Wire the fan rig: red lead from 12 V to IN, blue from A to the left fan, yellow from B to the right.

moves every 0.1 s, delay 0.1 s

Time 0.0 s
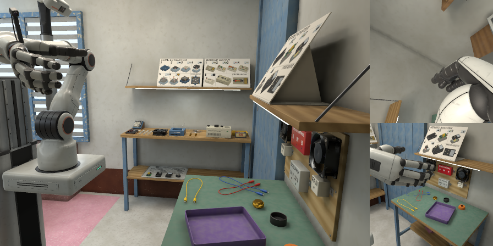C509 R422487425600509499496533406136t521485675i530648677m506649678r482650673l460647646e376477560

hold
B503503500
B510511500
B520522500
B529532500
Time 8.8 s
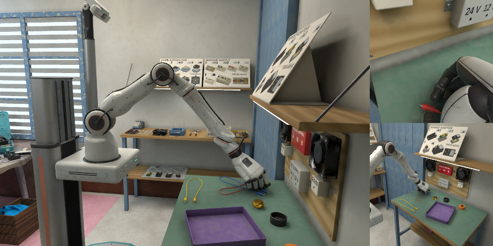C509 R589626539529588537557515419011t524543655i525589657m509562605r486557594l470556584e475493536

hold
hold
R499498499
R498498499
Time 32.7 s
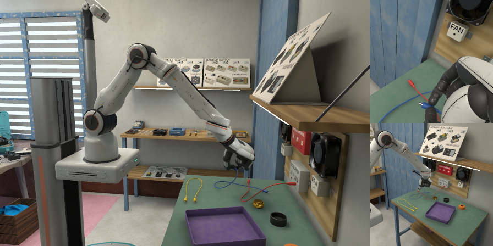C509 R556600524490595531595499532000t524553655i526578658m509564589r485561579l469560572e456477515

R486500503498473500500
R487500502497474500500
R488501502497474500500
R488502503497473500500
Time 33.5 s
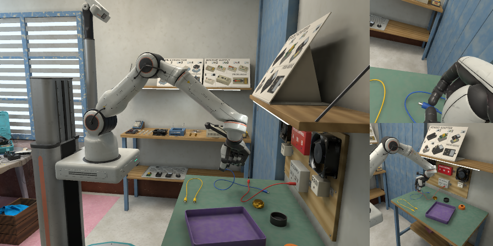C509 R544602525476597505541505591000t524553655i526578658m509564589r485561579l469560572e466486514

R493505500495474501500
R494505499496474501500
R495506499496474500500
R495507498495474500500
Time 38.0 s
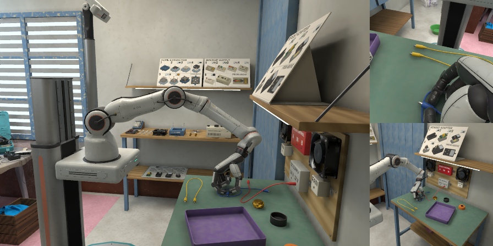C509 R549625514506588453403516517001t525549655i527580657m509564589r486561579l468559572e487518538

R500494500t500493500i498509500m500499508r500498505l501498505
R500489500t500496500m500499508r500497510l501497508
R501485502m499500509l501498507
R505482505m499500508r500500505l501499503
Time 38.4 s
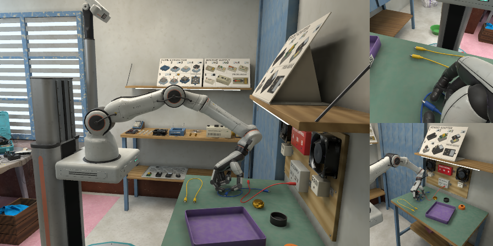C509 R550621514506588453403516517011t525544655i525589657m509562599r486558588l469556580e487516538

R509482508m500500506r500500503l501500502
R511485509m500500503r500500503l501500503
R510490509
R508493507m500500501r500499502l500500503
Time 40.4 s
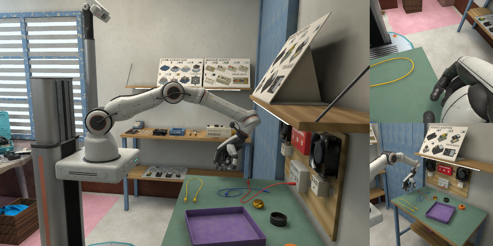C509 R551612555486588455448533579011t525544655i525590657m509562605r486557594l469555585e485512545

R501497518499526496500
R504496515499527496500
R506496512500527495500
R508496509501526495500
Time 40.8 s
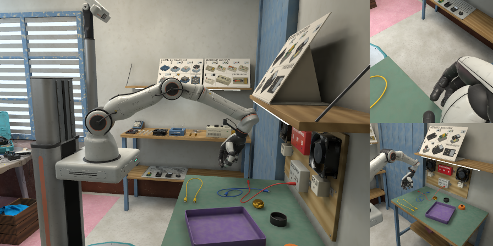C509 R552611562474588460486537592011t525544655i525590657m509562605r486557594l469556585e483507544

R511496507501525495500
R514496507502526494500
R515496506503526493500
R517495505504525492500
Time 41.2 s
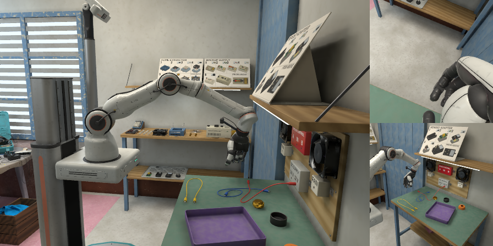C509 R558610567467591474525535590011t525544655i525590657m509562605r486557594l469556585e480502541

R518496505505524491500
R519496504505524491500
R519496501505525491500
R517496496506525491500
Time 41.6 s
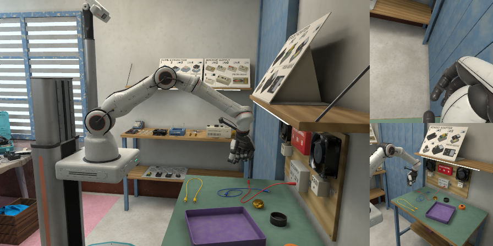C509 R566610570471595492561525576011t525544655i525590657m509562605r486557594l469556585e476495539

R515496492507525492500
R511498486507525494500
R508500481506525496500
R504502476507525498500
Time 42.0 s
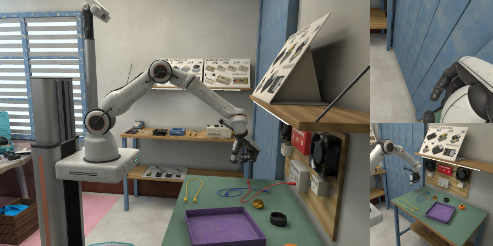C509 R572609566480597511587513549011t525544655i525590657m509562605r486557594l469556585e471489535

R501503474508525499500
R499504471508525500500
R498505471508525502500
R498505471508524503500
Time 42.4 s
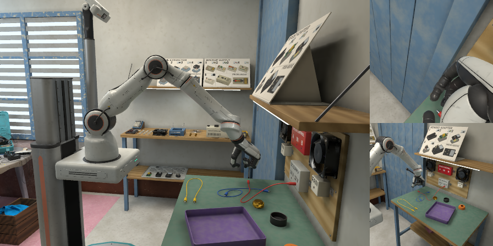C509 R573611555487594530599510513011t525544655i525590657m509562605r486557594l469556585e468485530

R497505471508522503500
R497505475508519503500
R498504480507516502500
R499502485504512501500
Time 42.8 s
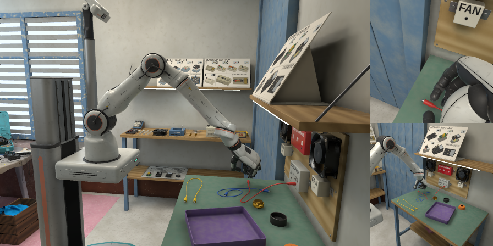C509 R573613545495589545598514484011t525544655i525590657m509562605r486557594l469556585e467484526

R498501490502508501500
R499500495501504501500
R499500498
hold
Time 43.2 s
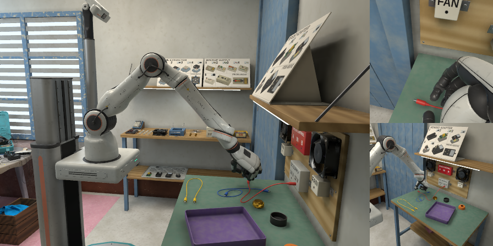C509 R573614542497588547596516477011t525544655i525590657m509562605r486557594l469556585e466484525

hold
R502501502
R506504505
R509507507
R510510508
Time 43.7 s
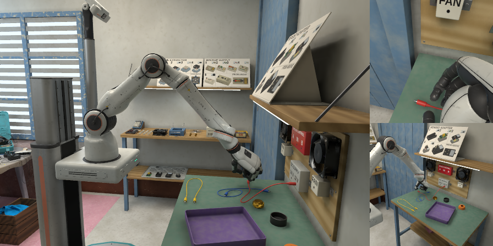C509 R575615544497588547596516478011t525544655i525590657m509562605r486557594l469556585e469486525

R510512508500499499500
R509515508500498499500
R507515505
R503512502
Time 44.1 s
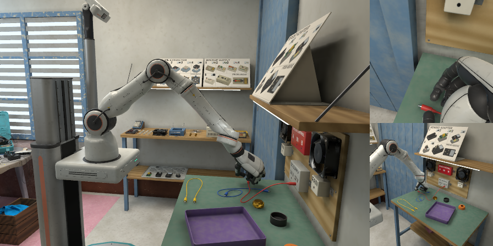C509 R579622547496588547597516480011t525544655i525590657m509562605r486557594l469556585e474492526

R500509500
R500506500
R500505500
R500504500
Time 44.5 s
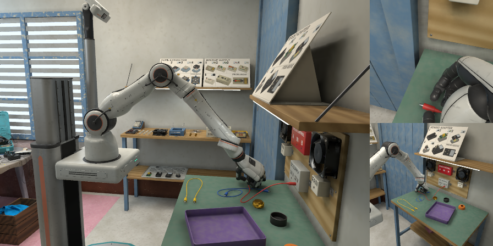C509 R580626548496588547597515480011t525544655i525590657m509562605r486557594l469556585e476494526

Ri499501500
hold
hold
R498501499t499501500i499500501
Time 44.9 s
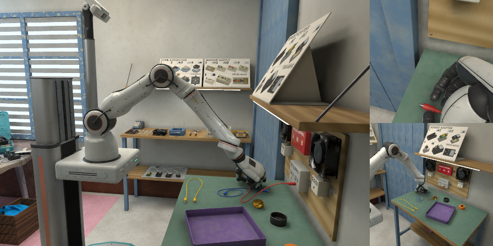C509 R580626548497588547597515480010t525544655i525588656m509562605r486557594l469556585e476495526

Rt499505500i500496501
hold
Rt500504499i500495500
R498500500t500503500i500495500
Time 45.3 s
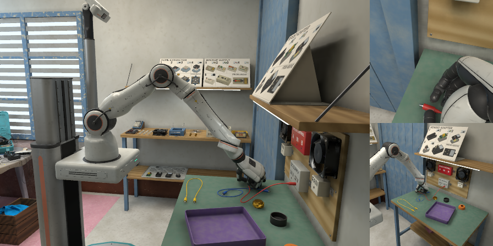C509 R580626547497588547597515479004t524548655i525585657m509562605r486557594l469556585e476495526

Ri500495500
Rt500503500i500495500
Rt500504500i500495500
Rt500504500i500495500
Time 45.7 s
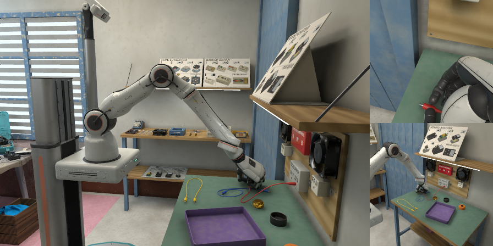C509 R580627547496588547597515479000t524551655i526580657m509562605r486557594l469556585e476495526

Rt500500499i500499499
Rt501503498i501497498m500500499r500500498l501500498
R499500500t501504498i501495498m500500497r500500497l501500497
R499500500r500500497
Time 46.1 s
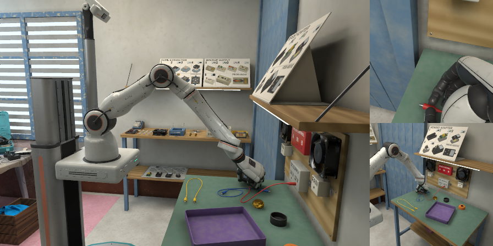C509 R580627548496588547597515479000t524552654i526578656m509562605r486557593l470556584e476495526

Rt501505498m500500497r500501497l500501497
Rt501506497i501495497m500500496r500501497l500501497
Rt501507497i501494497r500501497
R499501500m500500497r500501497l500500498
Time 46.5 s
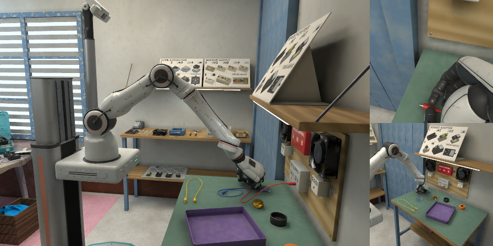C509 R580627547496588547597515479000t524552655i526578657m509562600r486558589l470557580e476495526

Rt501508497i501493497
Rt501509496i501493496
Ri501492496
Rt501510496
Ri502491495m500500499
R498498499t502511495l501501499
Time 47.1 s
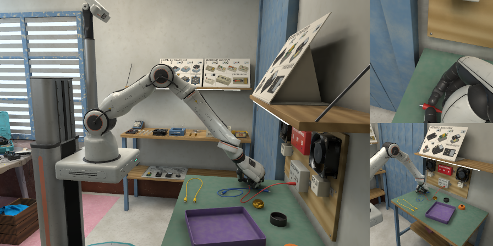C509 R580627548496588547597515479000t524552655i526578657m509562598r486559587l469557579e476495526

R498495499
R499490500t502512495i502489494m500500498r500500498
R500485500m500501496r499501497l500501497
R499481500i502490494m500500496r499501496
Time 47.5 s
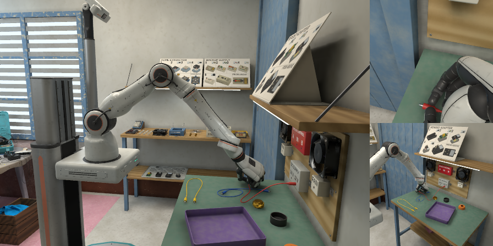C509 R580624547497588547597515479000t524552655i526578657m509562596r486559586l470557578e474493526

R498480499m500500496r500501496l500501497
R499481499i502489493m500501496r500501497l500501497
R499485500t502514493i502487492r500501497
R499490500i502486491r499502498
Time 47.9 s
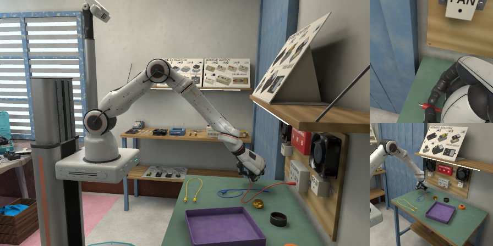C509 R580616547497588547597515479000t525553655i527578657m509563590r486560581l469559573e471488527

Rt501511495i501489494m500500499l500500499
hold
hold
R494489494500503499500
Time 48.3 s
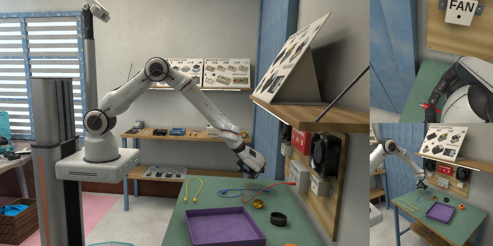C509 R580615547496588547597515479000t524552655i526578657m509564589r485561580l468559572e471488527

R488477488499507498500
R482464482497511496500t502512494i503488493
R478459479496513495500t502514493i503486492
R475454476495514494500t502517491i503484490
